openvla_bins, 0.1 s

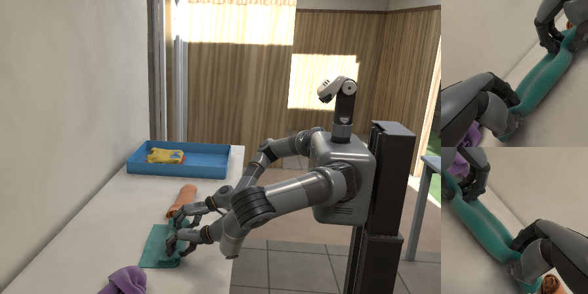R -149 327 1535, -46 84 29, -87 -36 -35, 13, tips 18 37 120, 25 65 123, 6 68 123, -14 66 121. L -152 380 1372, -46 84 28, 84 51 -17, 14, tips 18 -37 121, 25 -66 123, 6 -69 123, -14 -67 121. Base. Camera 1605, 3 -95 -30

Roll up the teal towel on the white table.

127 128 128 129 126 135 0 128 132 126 128 125 127 128 126 127 128 128 128 127 128 128 128 126 134 0 128 124 126 128 131 127 128 130 127 128 129 128 128 128 128
